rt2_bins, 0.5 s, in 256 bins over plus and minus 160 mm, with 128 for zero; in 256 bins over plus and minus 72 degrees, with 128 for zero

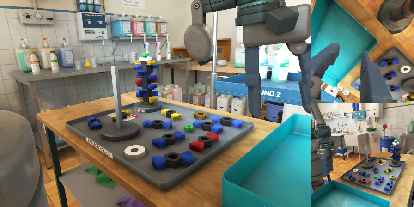R 388 -319 194, 3 -9 -100, 0 100 -9, 59. Camera 15 -298 303, 87 41 -28, 41 -91 -4

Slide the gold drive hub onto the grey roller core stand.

0 209 171 107 119 113 132 88
